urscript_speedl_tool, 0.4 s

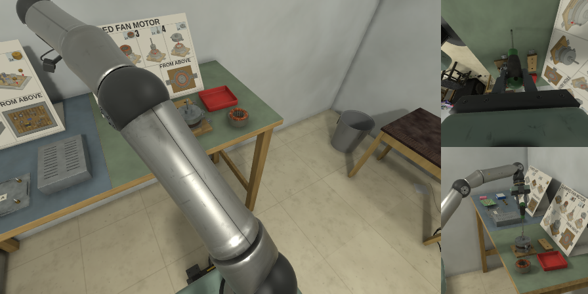R -292 353 560, 41 89 17, -38 -1 93, 33. Base. Camera 539, 0 74 67, 100 0 0

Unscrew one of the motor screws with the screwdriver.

speedl(in_tool([0.033, -0.009, 0.016, -0.02, -0.04, -0.06]), a=5)
rq_move(191)
set_base([0.000, 0.000, 0.000])
